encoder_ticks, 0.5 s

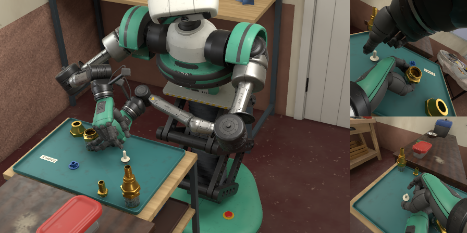R joints 63 42 -40 126 57 -79 62, 498 -33 84, -8 46 -88, 98 18 0, 26, tips 15 18 125, 15 75 126, 6 44 74, -10 41 66, -21 39 60. L joints 77 12 -88 116 -3 -89 152, 488 -163 34, 47 -73 -50, -84 -54 1, 33, tips 15 -23 124, 24 -71 125, 6 -72 125, -10 -43 56, -22 -42 51. Torso joints 142. Base. Camera 1493 730 1019, -71 -41 -57, -47 88 -6
2762,2528,1592,3481,2692,1153,2748,26,15,18,125,15,75,126,6,44,74,-10,41,66,-21,39,60,2925,2189,1043,3366,2018,1041,3778,33,15,-23,124,24,-71,125,6,-72,125,-10,-43,56,-22,-42,51,142,0,0,2048

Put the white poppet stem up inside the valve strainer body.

2756,2526,1586,3472,2684,1163,2742,18,15,25,125,15,69,126,6,44,74,-10,41,66,-21,39,60,2925,2189,1041,3365,2017,1041,3778,18,16,-42,119,23,-63,123,5,-64,123,-11,-44,55,-22,-42,51,142,0,0,2048
